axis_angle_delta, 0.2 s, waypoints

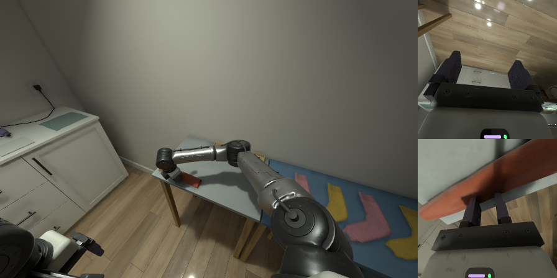R 504 -463 828, -3 -18 -98, -91 40 -4, 30. L 448 -37 1079, 0 0 -100, 0 100 0, 94. Base. Camera 188 -82 1445, 25 -75 -61, -95 -32 0

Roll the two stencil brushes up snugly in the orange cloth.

right position: -0.2 -1.2 2.0; rotation: 0.83 -0.55 -0.04 0.9; gripper: 3.0
left position: -0.1 0.0 0.0
base: 0.0 0.0 0.0
